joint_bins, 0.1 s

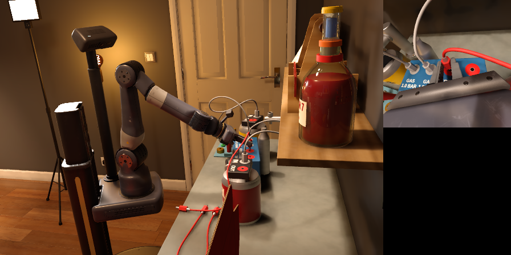R joints 27 12 107 79 22 -93, 543 -151 190, 86 -2 -52, -1 -100 1, 20. Torso joints 398. Base. Camera 171 -1407 733, 11 94 -34, 99 -14 -8

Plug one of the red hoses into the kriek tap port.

128 130 129 135 128 121 0 128 128 128 128
